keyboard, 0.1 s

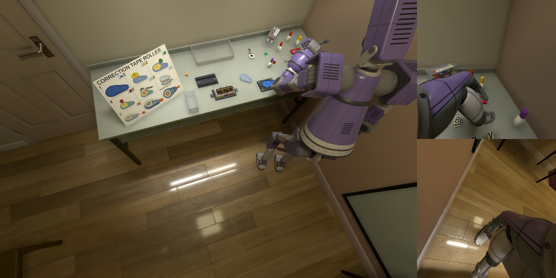R 977 1506 591, -16 86 49, -5 49 -87, 96, tips 15 -12 123, 21 106 124, 4 106 125, -13 107 122. L 772 995 1103, 61 77 21, 32 1 -95, 17, tips 15 -24 124, 15 -69 125, 6 -43 74, -10 -40 66. Base. Camera 1917, 5 93 37, 100 -5 0

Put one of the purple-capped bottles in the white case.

L> d17 f3 w5 e1
